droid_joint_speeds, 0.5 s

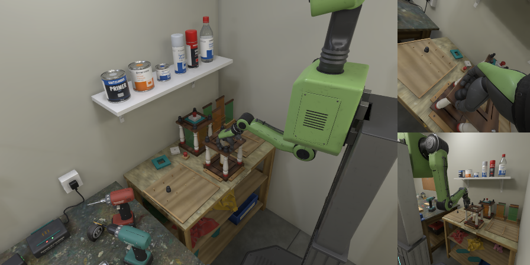R joints -4 2 110 -70 -2, 455 -173 228, -3 -6 -100, 100 3 -3, 40, tips 15 20 124, 24 75 125, 7 74 125, -10 40 66. Torso joints 936. Base. Camera -13 730 1067, 47 -66 -58, -84 -55 -5

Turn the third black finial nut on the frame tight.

[-0.07, -0.04, 0.00, 0.18, -0.56, 0.59, 0.000, 0.000, 0.000, 0.000, 0.000, 0.000, 0.000, 0.000, 0.000, 0.000, 0.000, 0.000, 0.000, 0.000, 0.000, 0.000]
